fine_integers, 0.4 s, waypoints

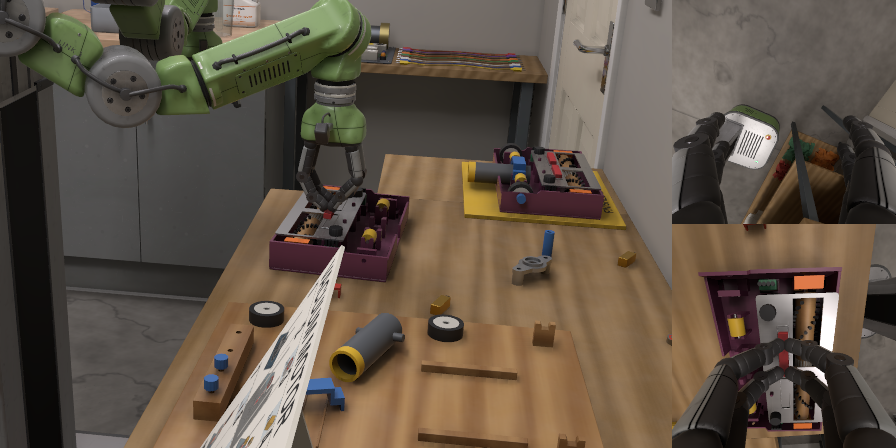R 431 -39 81, 0 0 -100, -100 8 0, 0, tips 18 -6 145, 18 7 145, -18 8 145, -18 -8 146. L 90 529 85, 0 0 -100, 92 39 0, 126, tips 18 74 147, 18 -74 147, -18 -74 147, -18 74 147. Base. Camera 557 -1329 524, -9 93 -35, 99 11 4
43065,-3891,8128,-21270,23063,-4,0,1849,-583,14501,1842,741,14488,-1842,787,14470,-1842,-802,14571,8995,52926,8488,-17276,-26197,-30,12610,1842,7400,14658,1842,-7406,14654,-1842,-7406,14654,-1843,7407,14654,0,0,0

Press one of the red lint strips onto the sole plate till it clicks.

43092,-4160,7012,-21223,23147,-3,0,1849,250,14066,1842,-702,13783,-1842,-552,13776,-1842,844,13743,8992,52907,8439,-17290,-26204,-21,12610,1842,7400,14657,1842,-7408,14653,-1842,-7408,14654,-1842,7408,14653,0,7,3
